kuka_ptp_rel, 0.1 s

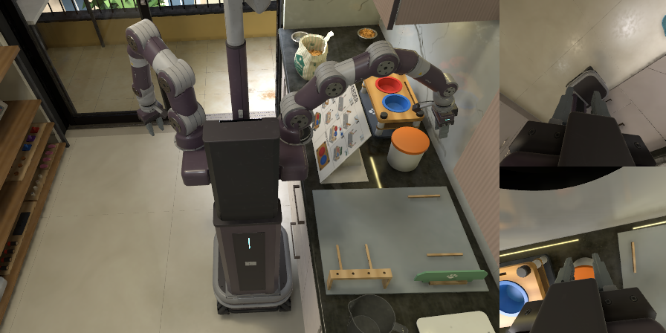R joints 88 40 14 70 -2 40 5, 78 -743 184, -1 -26 -96, -100 2 0, 36. L joints 45 4 41 119 1 15 -6, 241 365 110, 0 0 -100, 64 -77 0, 36. Torso joints 767. Base. Camera -948 -27 1260, 64 1 -77, -4 -100 -4

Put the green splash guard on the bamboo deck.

R: PTP_REL {A1 0.79, A2 -2.55, A3 1.52, A4 2.81, A5 -2.04, A6 -3.56, A7 4.21}
